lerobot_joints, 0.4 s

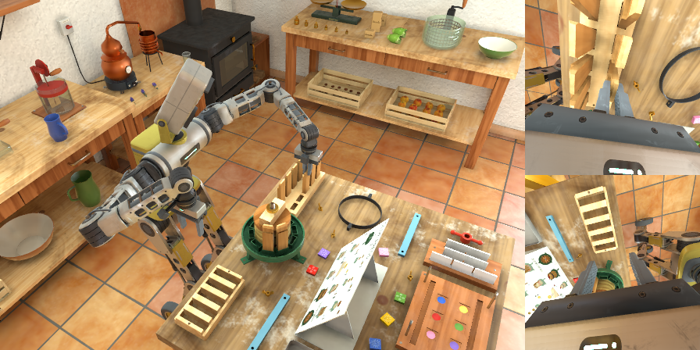R joints 126 66 -93 113 -63 112 141, 341 -292 352, 0 0 -100, -100 0 0, 58. L joints 113 60 -122 96 101 -78 121, 454 341 150, 0 0 -100, 100 0 0, 10. Torso joints 410. Base. Camera 1005 -924 1358, -39 63 -67, 86 50 -3
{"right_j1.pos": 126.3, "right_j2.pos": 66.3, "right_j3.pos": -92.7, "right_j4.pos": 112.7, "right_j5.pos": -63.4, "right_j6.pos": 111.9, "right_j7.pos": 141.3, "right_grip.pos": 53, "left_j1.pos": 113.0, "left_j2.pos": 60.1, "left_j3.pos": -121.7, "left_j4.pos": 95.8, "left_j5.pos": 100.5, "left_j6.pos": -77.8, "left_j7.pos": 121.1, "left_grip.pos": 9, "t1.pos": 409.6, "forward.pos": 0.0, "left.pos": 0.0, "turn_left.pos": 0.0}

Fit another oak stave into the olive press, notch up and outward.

{"right_j1.pos": 126.4, "right_j2.pos": 66.4, "right_j3.pos": -92.7, "right_j4.pos": 112.7, "right_j5.pos": -63.4, "right_j6.pos": 111.9, "right_j7.pos": 141.3, "right_grip.pos": 53, "left_j1.pos": 116.1, "left_j2.pos": 56.1, "left_j3.pos": -116.3, "left_j4.pos": 93.7, "left_j5.pos": 104.2, "left_j6.pos": -84.9, "left_j7.pos": 109.5, "left_grip.pos": 0, "t1.pos": 409.6, "forward.pos": -0.1, "left.pos": -0.1, "turn_left.pos": 0.0}
